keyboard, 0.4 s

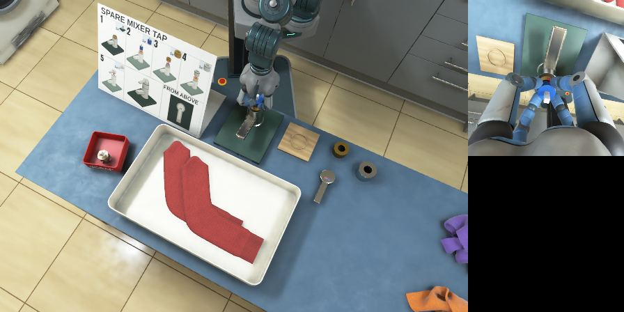R 70 914 573, 0 100 0, -51 0 86, 28, tips 0 -22 157, 24 0 157, 0 25 157, -23 0 157. Base. Camera 1057, 0 92 39, 100 0 0

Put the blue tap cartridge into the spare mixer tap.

> r15 q4 z27 thumb 0 -31 6 index 37 -1 10 middle 1 39 11 ring -37 -1 11
